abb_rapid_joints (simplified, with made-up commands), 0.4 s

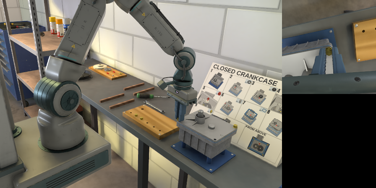R joints -11 28 -48 120 30 45 134, 431 -200 141, 1 0 -100, 16 99 0, 11. Torso joints 553. Base. Camera -213 -694 582, 61 68 -40, 75 -66 2
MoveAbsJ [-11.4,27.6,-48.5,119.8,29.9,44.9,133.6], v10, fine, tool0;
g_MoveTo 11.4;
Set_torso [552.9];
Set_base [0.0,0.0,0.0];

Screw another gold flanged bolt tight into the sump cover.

MoveAbsJ [-10.3,27.2,-47.2,119.8,29.0,44.6,129.5], v20, fine, tool0;
g_MoveTo 21.4;
